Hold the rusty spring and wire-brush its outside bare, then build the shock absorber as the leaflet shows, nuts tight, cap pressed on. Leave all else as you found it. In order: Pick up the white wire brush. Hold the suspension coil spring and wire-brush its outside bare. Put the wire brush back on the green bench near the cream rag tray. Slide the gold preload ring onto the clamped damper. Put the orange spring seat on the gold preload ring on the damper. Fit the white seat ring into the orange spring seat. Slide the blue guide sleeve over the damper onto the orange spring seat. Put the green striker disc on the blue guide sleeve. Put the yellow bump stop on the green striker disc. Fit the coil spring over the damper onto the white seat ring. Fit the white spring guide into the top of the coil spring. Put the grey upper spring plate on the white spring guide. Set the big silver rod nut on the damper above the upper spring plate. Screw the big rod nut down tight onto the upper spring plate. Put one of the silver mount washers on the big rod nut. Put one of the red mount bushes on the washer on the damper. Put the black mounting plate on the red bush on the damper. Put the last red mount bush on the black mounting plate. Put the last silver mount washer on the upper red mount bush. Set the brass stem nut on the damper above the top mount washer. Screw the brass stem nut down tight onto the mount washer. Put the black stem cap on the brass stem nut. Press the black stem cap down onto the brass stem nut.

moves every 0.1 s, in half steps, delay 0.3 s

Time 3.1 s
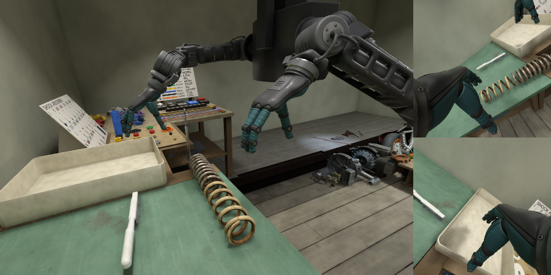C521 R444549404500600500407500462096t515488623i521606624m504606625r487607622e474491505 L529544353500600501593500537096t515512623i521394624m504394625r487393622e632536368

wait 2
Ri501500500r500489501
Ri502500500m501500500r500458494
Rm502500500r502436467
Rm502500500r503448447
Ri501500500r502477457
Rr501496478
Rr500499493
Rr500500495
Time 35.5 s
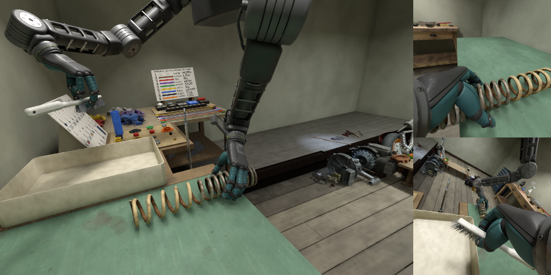C521 R408522392500600500598500482011t515532624i524559625m506559625r490543556e415474475 L502584372448583480464500593084t515503624i521404625m504403625r487403622e529482347

R524516527500550500500 L474430511491522517500e520482478
R525516529499558501500 L441424505488532525500e523480478
R528516529497560500500 L424422502487536530500e519476476
R529518530497560497500 L424420502484538530500e516474476
R528518531499562499500 L424424510483540531500e514478480
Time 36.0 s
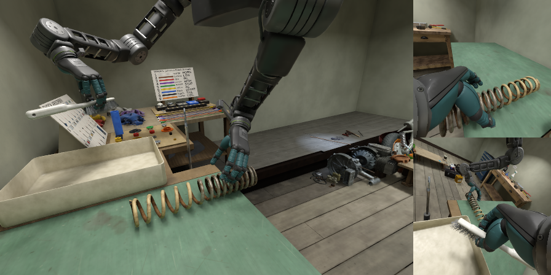C521 R413525397500600499587500451011t515532624i524559625m506559625r490543556e416481488 L500571375439577484476502597084t515503624i521404625m504403625r487403622e537480342

R528518531499562499500 L428432523484544532500e511484486
R529518530499562499500 L436444537484546535500e509496494
R528516529497562500500 L443456547484546535500e507506501
R529518530497560500500e559524560 L453468557484546535500e501514510
R529518530499560499500e569526550 L460478567483546534500e500520517
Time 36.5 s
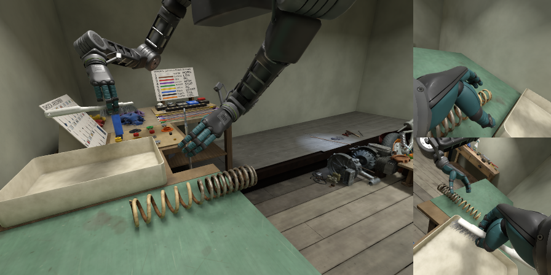C521 R421530406500600498540498409011t516532624i524559625m506559625r490543556e427489515 L477549381415552505515516598084t515503624i521404625m504403625r487403622e541474337

R529518530499562499500 L465488576483546534500e495528524
R529516530500562500500 L471494579484544532500e498532530
R529516530500562500500 L478498575487540530500e504532530
R528518529500560500500 L484500563488534525500e503528528
R525516526500554500500 L488502545491524517500e496520521
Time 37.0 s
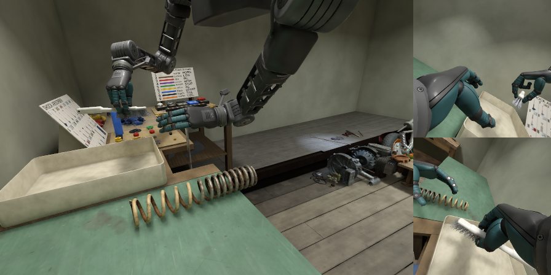C521 R429535415499600496484496401011t516532624i524559625m506559625r490543556e446496529 L466542401411527536545540580084t515503624i521404625m504403625r487403622e541480342

R521512521499546501500t501520493 L491502528496514510500
R514510514499534501500
R508506509500520500500 L500500503
R504502504 L500500500500500500500
R500500503501502501500
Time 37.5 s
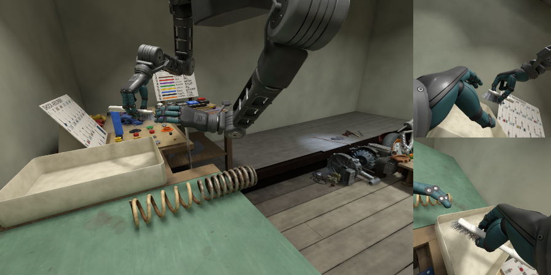C521 R435538421498600496442495419011t515532624i524559625m506559625r490543556e470501531 L464542412416518551552552568084t515503624i521404625m504403625r487403622e540485347

hold
hold
hold
B500500505
B500500513
B500500523
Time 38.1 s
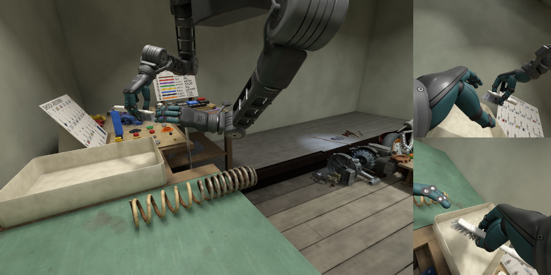C521 R435539422497600496439495421011t515532624i524559625m506559625r490543556e472501531 L464542412416518551552552568084t515503624i521404625m504403625r487403622e540485347

B500500532
B500500540
B500500548
R501500499 B500500555
B500500562
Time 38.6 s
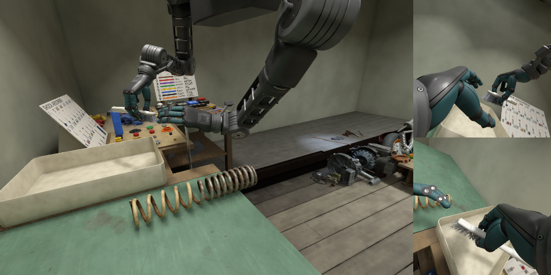C521 R438539416497600496444495417011t515532624i524559625m506559625r490543556e467501528 L466542409413518546548552571084t515503624i521404625m504403625r487403622e547485348

R500500500 B500500568
B500500572
B500500576
B500500579
B500500581
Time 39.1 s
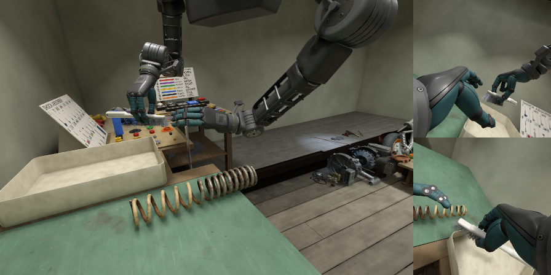C521 R448539399498600496463495407011t515532624i524559625m506559625r490543556e453501515 L478542398405518526532552580084t515503624i521404625m504403625r487403622e570485356

B500500581
B500499581
B500499579
B501500577
B500500573
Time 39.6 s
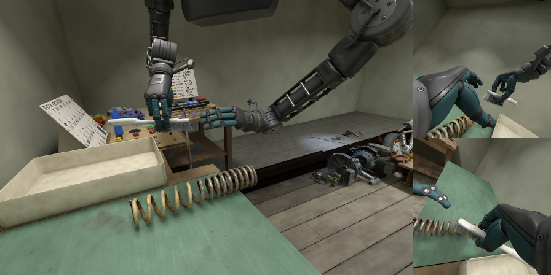C521 R471539379500600496495495400011t515532624i524559625m506559625r490543556e437501487 L499542387402518494504552586084t515503624i521404625m504403625r487403622e602485380

B500500568
B500500562
B500500556
B500500549
B500500541
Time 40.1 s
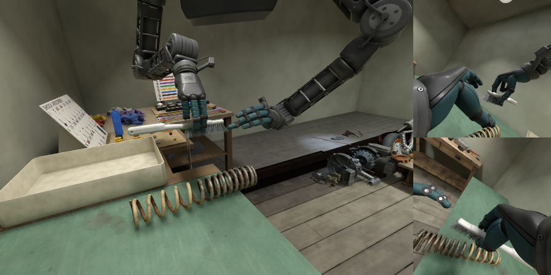C521 R492539369501600496520496402011t515532624i524559625m506559625r490543556e432501468 L517542385406518470483551584084t515503624i521404625m504403625r487403622e617485400

B500500532
B500500523
B500500514
hold
hold
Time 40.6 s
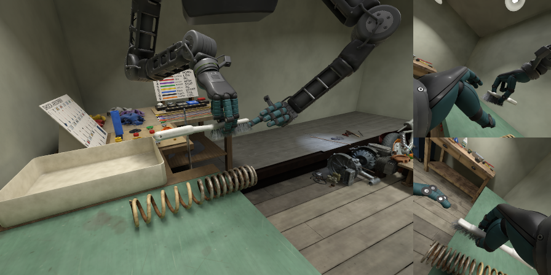C521 R508539365502600496538495408011t515532624i524559625m506559625r490543556e432501451 L531542385414518453467552579084t515503624i521404625m504403625r487403622e626485420

B500500500
R500504500 L500504500
R500516500e500518500 L500518500e500518500
R500532500e500536500 L500534500e501534499
R500546500e500544500 L500546500e500544500
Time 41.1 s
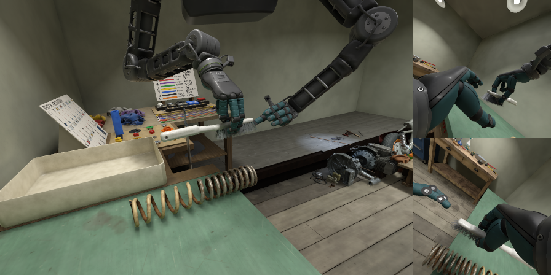C521 R510539365502600496539495408011t515532624i524559625m506559625r490543556e432501450 L532542385414518451466552579084t515503624i521404625m504403625r487403622e626485421

R500554500e501542501 L501552499e494546503
R500548500e501540501 L500548500e496544501
R500538500e500540500 L499540501e500540500
R501536499e499540499 L500538500e503540500
R500540500e500542500 L500540500e500540500
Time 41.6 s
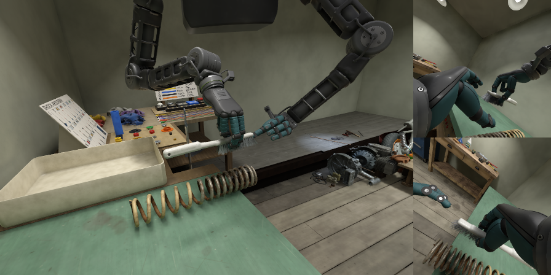C521 R510551365502600496539496408011t515532624i524559625m506559625r490543556e432511451 L532554385414518451466552579084t515503624i521404625m504403625r487403622e625496421

R500540500e500542500 L500540500e500540500
R500532500e500542500 L500532500e504536499
R500516500e500532497 L500518500e507524499
hold
L501500499
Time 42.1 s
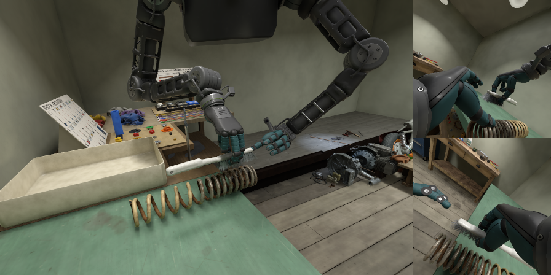C521 R510562365502600496539495408011t515532624i524559625m506559625r490543556e432522450 L532564385414518451466552579084t515503624i521404625m504403625r487403622e626507421

hold
hold
L507508501
L521518502e507504518
L540534503e512506530
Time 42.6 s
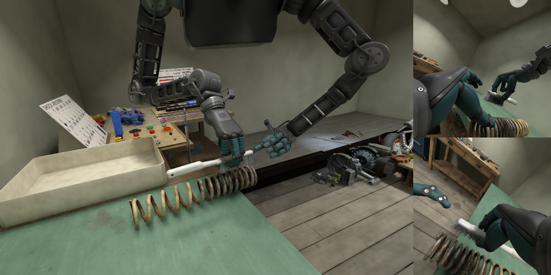C521 R510562365502600496539495408011t515532624i524559625m506559625r490543556e432524450 L532565385414518451466552579084t515503624i521404625m504403625r487403622e626508421

L552550505
L541564502500502500500
L516568499
L472548497500502500500
L438522496
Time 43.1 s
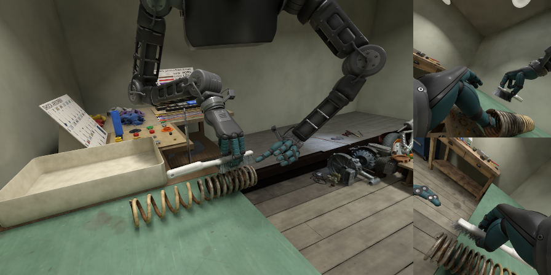C521 R510562365502600496539495408011t515532624i524559625m506559625r490543556e432524450 L542576386414518452466552579084t515503624i521404625m504403625r487403622e626511426

L441508497
L463502497
L486500500
hold
hold
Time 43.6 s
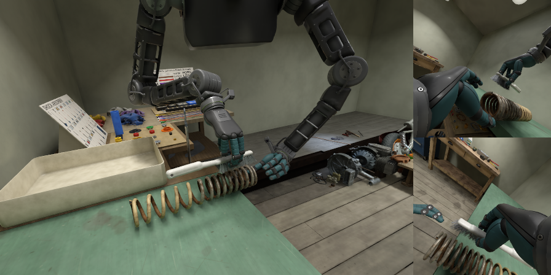C521 R509562365502600496539495408011t515532624i524559625m506559625r490543556e432524450 L531582385414517453467552579084t515503624i521404625m504403625r487403622e616517426

R497500494t503519494m500491496 L494500497501502499500
R493500490t502518494m500492496 L486502494500506497500
R493500487500498500500t502517494 L477502491501508496500
R493500490i498490496 L472502491503508494500
R496498493t502516495m500493497 L475502491501508496500
L482502493500506497500e490498484
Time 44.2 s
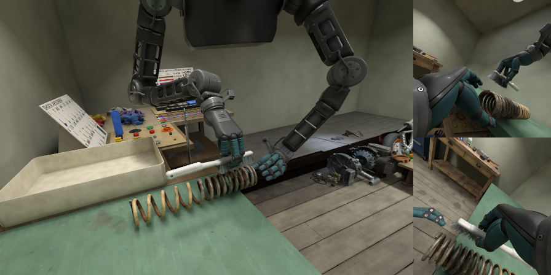C521 R509562364502600496540495408011t515532624i524559625m506559625r490543556e431524449 L528583384413519455470552580084t515503624i521404625m504403625r487403622e615517425

R500500500i498491497 L492502497e494498489
hold
hold
L500500500t500493500i500507500m500507500r500505500
Lt500487500i500513500m500513500r500511500
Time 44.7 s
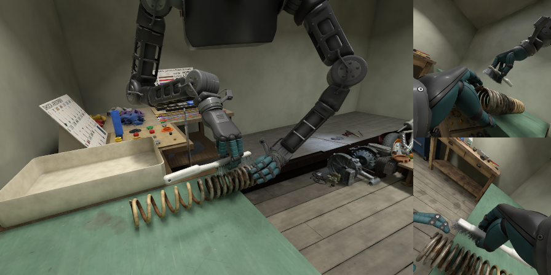C521 R508562363502600496540495409012t515532624i523558625m507559625r490543556e431524448 L523583383411522460476552582084t515503624i521404625m504403625r487403622e613517422

Lt500488500i500512500m500513500r500511500
Lt500488500i500512500m500512500r500511500
Lt499500500i501500500m501500500
Lt500494500i500501500m500501500
Lt500487500i500504500m500503500
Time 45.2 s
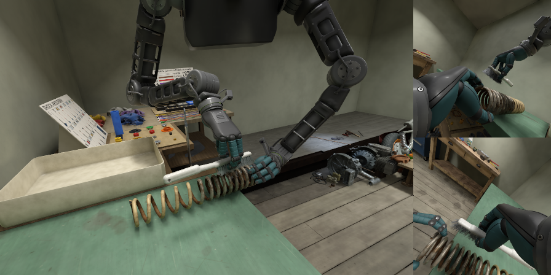C521 R508562363502600496540495409012t515532624i523559625m507559625r490543556e431524448 L524583383411522460475552582062t515492624i521416625m504414625r487414622e613517422

Lt501483499i500508500m500505500
Lm500506499
Lt500483498i500510499m500509499r500504500
Li499510499m500510499
L501498499504500501500t500483498
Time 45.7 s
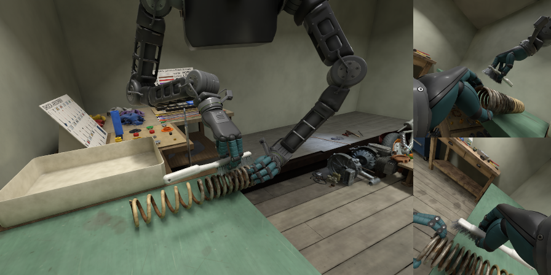C521 R508562363502600496540495409012t515532624i523559625m507559625r490543556e431524448 L523583383411522460476552582058t515489625i521418626m504414626r487419622e613517422

L503498497508500503500r501503499
L504500493515500507500
L506500492523500509500
L504498490525500509500
L506498492524500510500
L504500493517500509500
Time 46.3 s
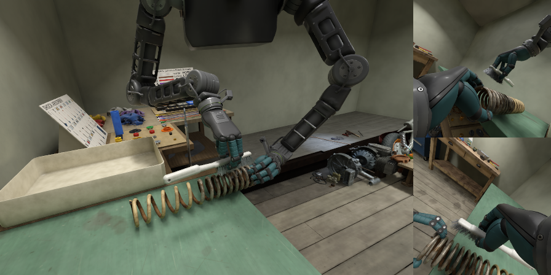C521 R508562363502600496540495409012t515532624i523559625m507559625r490543556e431524448 L524583382410522462474544586057t515490625i521420625m503416625r487421621e615515422

L503500494510500504500
L501500499504500501500
hold
L500500500
hold
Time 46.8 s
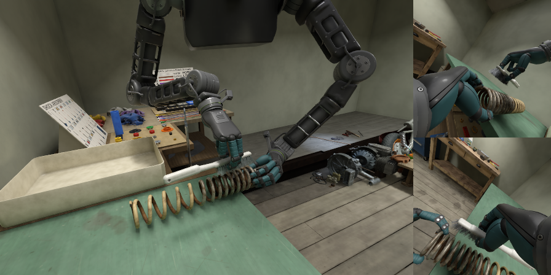C521 R508562363502600496540495409012t515532624i523559625m507559625r490543556e431524448 L524583381409522465472528592057t516490625i521420625m503416626r487421621e618514421

R501500501t503519494m499492497
R501506513t503520493i498490496m499492496
R504512527
R507524544
R508532551
R504534538t502521492i499489496m499492496
R507528518
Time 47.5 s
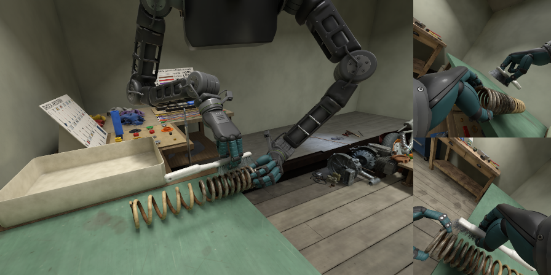C521 R509564367502600496540495409011t516532624i523559625m507559625r490543556e430523453 L524583380409522465472528592057t516490625i521420625m503416626r487421621e618514421

R520516512
R537508517t503522492i498488496m499491496 Lt498482498i499507499m501508498r500501500
R546508525t503523491i498488495m499490496
R544508522t504524490i498487495
R513508507t504524491
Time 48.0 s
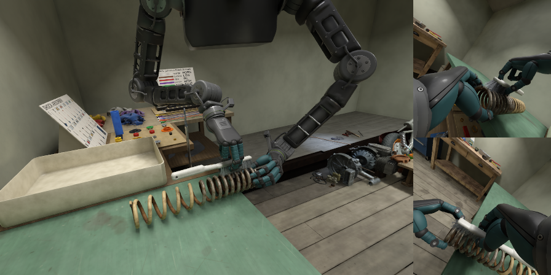C521 R512570374502600495540495409011t515533624i523559625m506559624r490543556e433523458 L524583380409522465472528592056t516490625i521420625m503416626r487421621e618514421

R475508491
R434508472501500501500t503525490m500489495
R410508462
R397510458t502524491m499490496
R397510458e420464472
